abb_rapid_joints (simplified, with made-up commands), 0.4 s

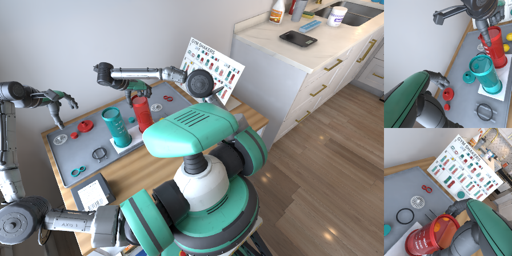R joints 159 -6 -123 60 118 -113 123, 570 -22 209, 0 -1 -100, 19 -98 1, 77, tips 16 0 124, 24 92 126, 6 92 125, -10 42 57, -22 41 51. L joints 138 56 -75 82 107 -91 -5, 574 255 281, 0 -1 -100, -77 64 -1, 86, tips 16 4 124, 23 -97 125, 6 -97 125, -10 -40 66, -21 -39 59. Torso joints 85. Base. Camera -116 193 786, 53 -39 -75, -61 -79 -2
T_ROB_R: MoveAbsJ [159.3,-6.1,-123.1,60.0,118.5,-113.0,123.2], v10, fine, tool0;
T_ROB_R: g_MoveTo 76.8;
T_ROB_R: Set_thumb [15.7,0.1,124.4];
T_ROB_R: Set_index [24.2,91.9,125.6];
T_ROB_R: Set_middle [6.3,92.0,125.3];
T_ROB_R: Set_ring [-10.3,42.1,56.9];
T_ROB_R: Set_little [-22.1,41.0,51.4];
T_ROB_L: MoveAbsJ [137.8,56.0,-74.8,82.4,107.2,-91.3,-5.3], v10, fine, tool0;
T_ROB_L: g_MoveTo 85.8;
T_ROB_L: Set_thumb [15.6,3.7,124.3];
T_ROB_L: Set_index [23.3,-97.3,125.2];
T_ROB_L: Set_middle [5.8,-96.9,124.9];
T_ROB_L: Set_ring [-9.9,-40.0,66.1];
T_ROB_L: Set_little [-21.1,-38.7,59.5];
Set_torso [84.5];
Set_base [0.0,0.0,0.0];

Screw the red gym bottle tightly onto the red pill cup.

T_ROB_R: MoveAbsJ [157.1,12.9,-107.4,84.7,98.1,-97.9,98.3], v300, fine, tool0;
T_ROB_R: g_MoveTo 85.3;
T_ROB_R: Set_thumb [14.7,-3.3,124.4];
T_ROB_R: Set_index [24.1,96.7,125.5];
T_ROB_R: Set_middle [6.3,96.9,125.2];
T_ROB_R: Set_ring [-10.3,40.6,63.5];
T_ROB_R: Set_little [-21.2,39.7,57.2];
T_ROB_L: MoveAbsJ [137.8,56.0,-74.8,82.3,107.2,-91.3,-5.4], v10, fine, tool0;
T_ROB_L: g_MoveTo 86.0;
T_ROB_L: Set_thumb [15.4,3.6,124.4];
T_ROB_L: Set_index [23.4,-97.2,125.2];
T_ROB_L: Set_middle [5.8,-97.1,124.8];
T_ROB_L: Set_ring [-9.9,-40.7,65.8];
T_ROB_L: Set_little [-20.8,-38.6,59.5];
Set_base [-0.1,-0.1,0.0];
